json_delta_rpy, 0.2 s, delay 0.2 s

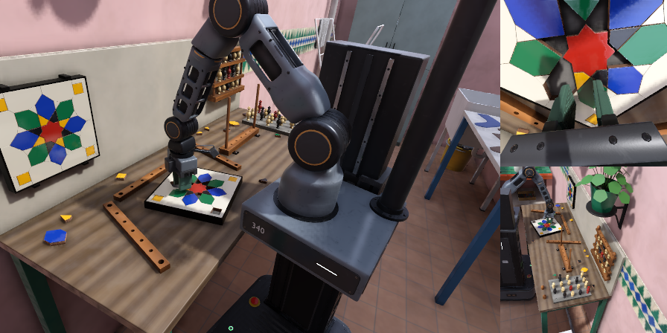R 122 -378 50, 0 0 -100, 27 96 0, 27. Base. Camera 616 210 561, -71 -49 -50, -61 79 10

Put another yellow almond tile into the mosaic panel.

{"arm": {"position": {"x": 35.5, "y": -14.9, "z": 5.5}, "rotation": {"roll": 0.0, "pitch": 0.1, "yaw": 13.3}, "grip": 0.38}}
